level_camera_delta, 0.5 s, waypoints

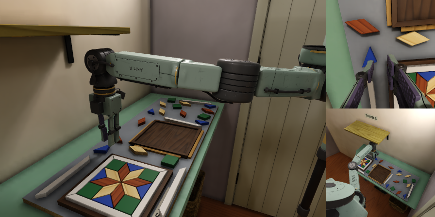R -172 333 583, 0 100 0, 89 0 -47, 27. Base. Camera 1164, 1 37 93, 100 -2 0

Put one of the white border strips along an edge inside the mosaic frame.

R500499500500501500500 B551571539
